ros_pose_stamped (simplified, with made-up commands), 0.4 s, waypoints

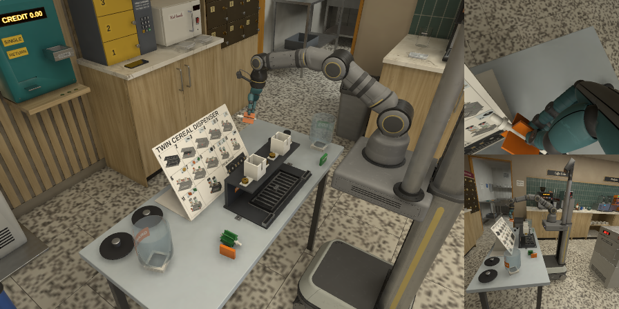R 602 69 233, -17 64 -75, 33 -68 -65, 0, tips 12 32 104, 18 41 105, 4 45 105. Base. Camera -77 1111 887, 49 -66 -57, -81 -59 -1
pose: {position: {x: 0.6025, y: 0.0694, z: 0.2332}, orientation: {x: -0.916, y: -0.191, z: 0.022, w: 0.353}}
gripper: {position: 0.0000}
thumb: {thumb_x: 0.0120, thumb_y: 0.0315, thumb_z: 0.1043}
index: {index_x: 0.0177, index_y: 0.0414, index_z: 0.1052}
middle: {middle_x: 0.0036, middle_y: 0.0446, middle_z: 0.1052}
base: {forward: 0.0000, left: 0.0000, turn_left: 0.000}

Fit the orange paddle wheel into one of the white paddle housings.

pose: {position: {x: 0.5631, y: 0.1185, z: 0.2537}, orientation: {x: -0.834, y: -0.449, z: -0.007, w: 0.321}}
thumb: {thumb_x: 0.0144, thumb_y: 0.0437, thumb_z: 0.1001}
index: {index_x: 0.0169, index_y: 0.0379, index_z: 0.1037}
middle: {middle_x: 0.0037, middle_y: 0.0426, middle_z: 0.1041}
